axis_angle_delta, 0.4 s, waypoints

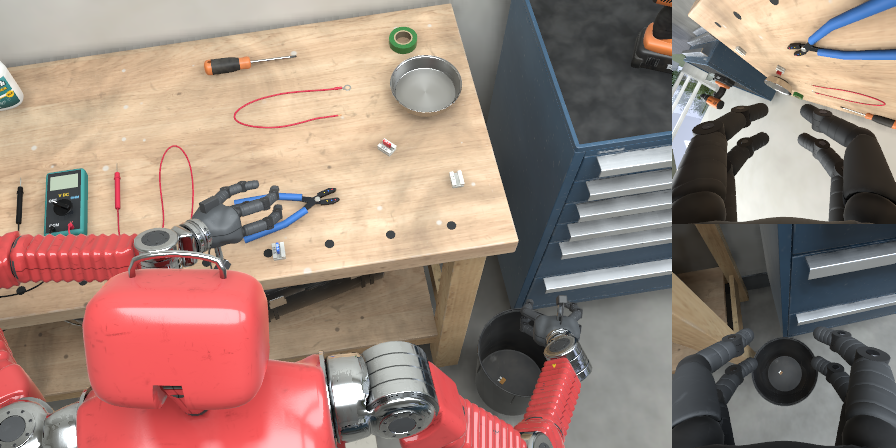R 334 -649 584, 69 -15 -71, -21 -98 1, 62, tips 18 -39 147, 18 39 147, -18 39 146, -18 -39 146. L 458 -87 1047, 58 -71 -40, 58 70 -41, 33, tips 18 24 147, 18 -25 147, -18 -25 146, -18 24 147. Camera -255 -177 2243, 47 -2 -88, -14 -99 -5

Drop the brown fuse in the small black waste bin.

right position: -2.2 0.5 3.2; rotation: 0.90 -0.42 -0.07 0.5; gripper: 6.2; thumb: 0.0 0.0 0.0; index: 0.0 0.0 0.0; middle: 0.0 0.0 0.0; ring: 0.0 0.0 -0.1
left position: 0.0 0.0 0.0; thumb: 0.0 0.0 0.0; index: 0.0 0.0 0.0; middle: 0.0 -0.1 0.0; ring: 0.0 0.1 -0.1
